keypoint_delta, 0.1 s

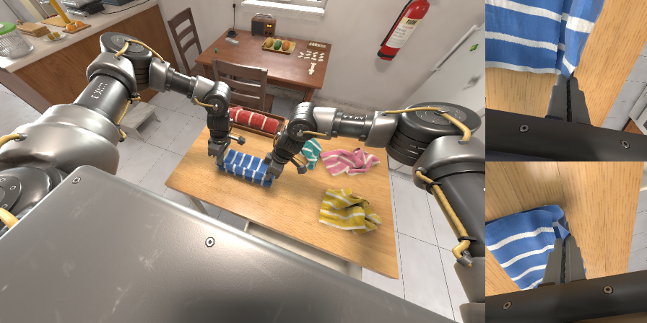R 102 589 302, -23 97 -11, -35 -19 -92, 2. L -97 596 380, -8 98 -19, -36 -21 -91, 2. Base. Camera 1519, 0 84 54, 100 0 0

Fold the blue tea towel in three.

R511504521491496491494497499 L508503521498499495495498487 B500500500
